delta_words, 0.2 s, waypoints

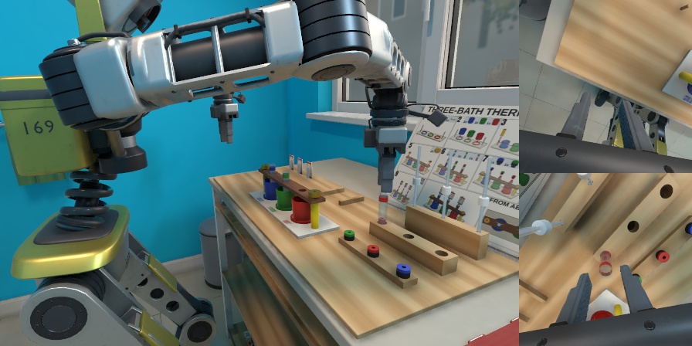R 250 196 589, 0 100 0, -24 0 -97, 38. L -123 153 1024, 0 100 0, 56 0 -83, 36. Base. Camera 325, -1 26 96, 100 5 0

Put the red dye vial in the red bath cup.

R down 5 L right 0 B500500500
